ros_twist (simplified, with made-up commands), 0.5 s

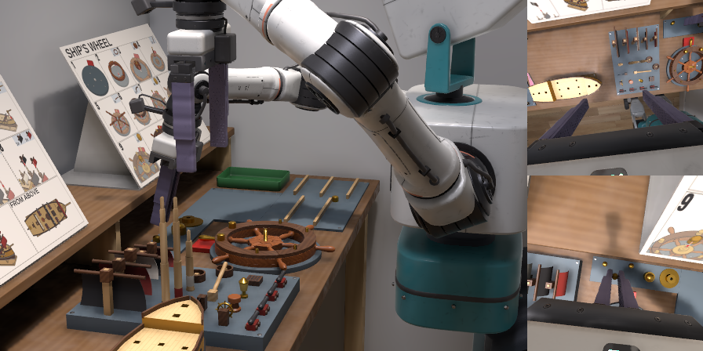R 582 -43 69, 25 1 -97, 0 -100 -1, 14. L 380 290 289, 0 0 -100, 0 -100 0, 128. Base. Camera 1 1392 584, 25 -93 -27, -97 -26 -1

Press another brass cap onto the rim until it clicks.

right_twist: {linear: {x: -0.246, y: 0.044, z: 0.020}, angular: {x: 0.00, y: 0.01, z: -0.01}}
right_gripper: {position: 0.000}
left_twist: {linear: {x: 0.000, y: 0.000, z: 0.000}, angular: {x: 0.00, y: 0.00, z: 0.00}}
left_gripper: {position: 0.128}
cmd_vel: {linear: {x: 0.000, y: 0.000}, angular: {z: 0.000}}
